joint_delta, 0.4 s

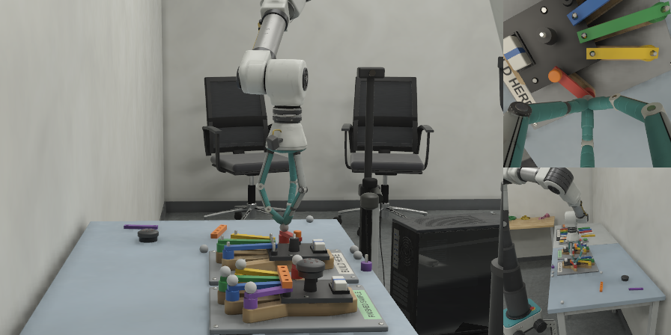R joints 61 81 -103 111 -113 54 -53, 296 -384 83, 1 -1 -100, 0 -100 1, 0, tips 0 -4 198, 6 4 198, -5 3 198. Torso joints 532. Base. Camera 1352 867 458, -60 -78 -16, -79 61 0

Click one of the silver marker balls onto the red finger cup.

R500503502500507504492500t500503499i494496499m508495498 T499
